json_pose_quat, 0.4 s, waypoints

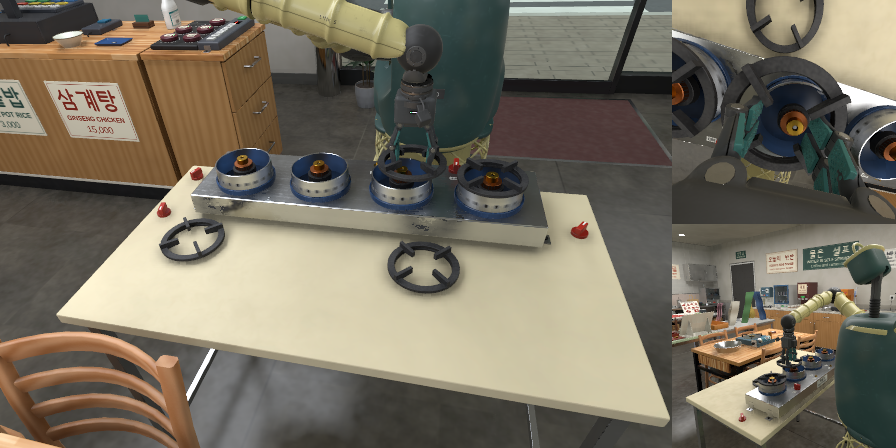R 519 -26 178, 0 0 -100, 0 -100 0, 61. Base. Camera 1365 29 665, -75 -22 -62, -23 97 -6
{"arm": {"position": [0.519, -0.026, 0.178], "rotation": [0.002, 1.000, -0.001, -0.001], "gripper": 0.061}, "base": [0.000, 0.000, 0.000]}

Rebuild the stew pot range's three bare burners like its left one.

{"arm": {"position": [0.518, -0.027, 0.173], "rotation": [0.002, 1.000, -0.001, -0.004], "gripper": 0.051}}
